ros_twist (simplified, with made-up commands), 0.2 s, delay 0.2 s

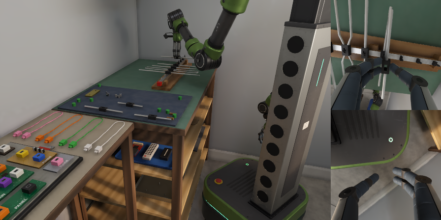R 103 -221 415, 12 0 -99, 99 0 12, 30, tips 0 -24 146, 12 23 147, -12 23 147. L 588 105 913, -1 0 -100, 64 -77 -1, 13, tips 0 15 145, 12 -15 147, -12 -15 147. Base. Camera -591 1076 1260, 73 -54 -42, -60 -80 0

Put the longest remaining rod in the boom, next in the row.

right_twist: {linear: {x: 0.000, y: 0.000, z: 0.000}, angular: {x: 0.00, y: 0.00, z: 0.00}}
right_gripper: {position: 0.030}
right_thumb: {thumb_x: 0.000, thumb_y: 0.000, thumb_z: 0.000}
right_index: {index_x: 0.000, index_y: 0.000, index_z: 0.000}
right_middle: {middle_x: 0.000, middle_y: 0.000, middle_z: 0.000}
left_twist: {linear: {x: 0.011, y: -0.013, z: -0.047}, angular: {x: 0.00, y: 0.00, z: -0.04}}
left_gripper: {position: 0.000}
left_thumb: {thumb_x: 0.000, thumb_y: 0.000, thumb_z: 0.000}
left_index: {index_x: 0.000, index_y: 0.000, index_z: 0.000}
left_middle: {middle_x: 0.000, middle_y: 0.000, middle_z: 0.000}
cmd_vel: {linear: {x: 0.000, y: 0.000}, angular: {z: 0.00}}
